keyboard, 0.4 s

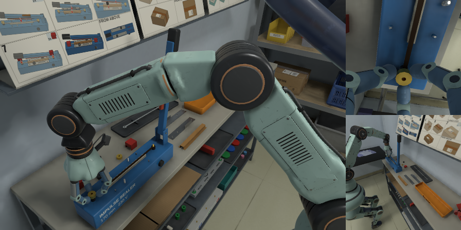R -207 559 445, 0 100 0, 58 0 -81, 21, tips 0 -19 146, 16 9 146, -16 10 146. Base. Camera 1489, 1 57 82, 100 -1 0

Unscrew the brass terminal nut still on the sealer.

> r3 e48 z4 thumb 0 -1 1 index 2 1 0 middle -2 1 0
